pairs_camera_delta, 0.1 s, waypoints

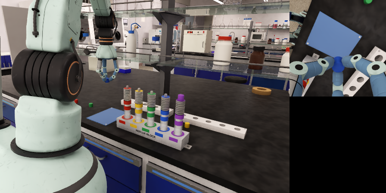R -173 -85 898, -3 95 32, 58 -24 78, 15, tips 0 -15 146, 14 8 146, -13 8 145. Base. Camera 1205, 2 -95 -31

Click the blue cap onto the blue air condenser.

position x=+41 y=-1 z=-37 rotation rx=-0.4 ry=+0.4 rz=-0.3 grip=-15 thumb thumb_x=+0 thumb_y=+11 thumb_z=-6 index index_x=-14 index_y=-10 index_z=-9 middle middle_x=+11 middle_y=-6 middle_z=-6 | base forward=+0 left=+0 turn_left=+0.0
